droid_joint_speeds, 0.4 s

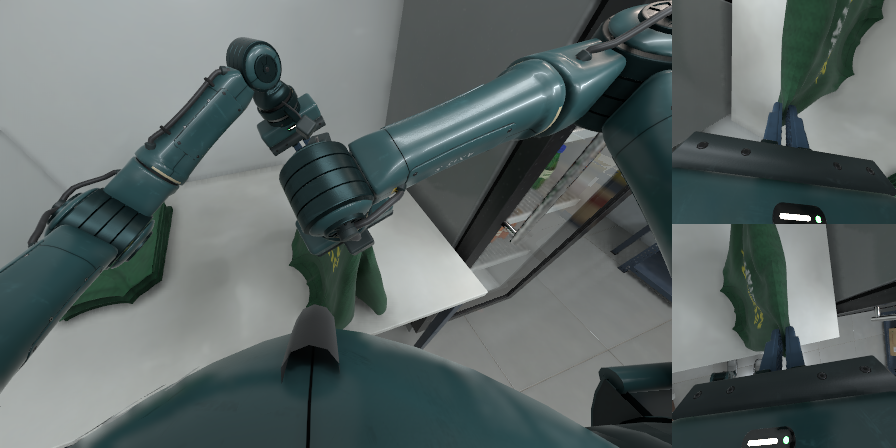R joints 104 16 -98 127 -105 101 87, 370 -52 1115, 50 -21 -84, 28 -88 39, 7. L joints 69 12 -49 77 63 -95 69, 571 12 1115, 19 -34 -92, -28 88 -39, 7. Torso joints 497. Base. Head -4 48. Camera 108 -5 1423, 67 -5 -74, -7 -100 0

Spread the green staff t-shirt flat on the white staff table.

[0.47, -0.10, -0.10, -0.13, 0.35, -0.11, -0.18, 0.95, 0.08, 0.05, 0.15, 0.05, 0.09, -0.01, 0.04, 0.94, -0.001, 0.000, 0.000, 0.000, 0.00, 0.00]
